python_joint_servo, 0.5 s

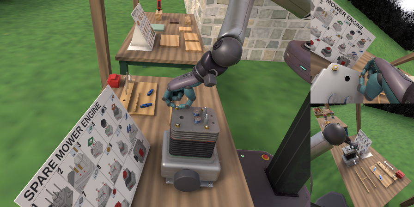R joints 7 68 59 90 73 -65 -76, 600 237 215, 0 0 -100, 97 -24 0, 1, tips 18 35 107, 19 58 109, 7 43 67, -10 40 60, -21 40 54. Torso joints 785. Base. Camera 649 786 628, 4 -81 -59, -100 -6 3
arm.servo_j([0.125, 1.193, 1.035, 1.577, 1.271, -1.131, -1.319])
arm.gripper.move(0.001)
arm.move_thumb(0.018, 0.035, 0.107)
arm.move_index(0.019, 0.058, 0.109)
arm.move_middle(0.007, 0.043, 0.067)
arm.move_ring(-0.010, 0.040, 0.060)
arm.move_little(-0.021, 0.040, 0.054)
torso.move(0.785)
base.move(0.000, 0.000, 0.000)

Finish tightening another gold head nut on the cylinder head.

arm.servo_j([0.076, 1.203, 1.025, 1.530, 1.320, -1.228, -1.214])
arm.gripper.move(0.000)
arm.move_thumb(0.022, 0.059, 0.090)
arm.move_index(0.024, 0.035, 0.091)
arm.move_middle(0.007, 0.043, 0.063)
arm.move_ring(-0.010, 0.041, 0.057)
arm.move_little(-0.021, 0.041, 0.052)
